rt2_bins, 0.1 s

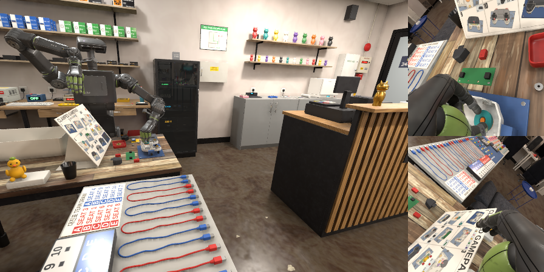R 424 -44 1107, 0 0 -100, 100 0 0, 96, tips 15 -12 123, 21 106 124, 4 106 125, -13 107 122, -28 104 102. L 538 290 798, -5 -1 -100, -62 78 2, 6, tips 15 -31 124, 16 -60 125, 7 -45 63, -10 -43 56, -22 -42 51. Base. Camera 1747 137 1244, -86 40 -32, 41 91 4

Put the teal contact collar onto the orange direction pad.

0 128 128 128 128 128 128 0 128 128 128 128 128 128 128 128 128 128 128 128 128 128 128 128 128 128 128 128 128 255 128 135 130 127 121 130 128 130 129 128 129 130 128 129 131 128 128 128
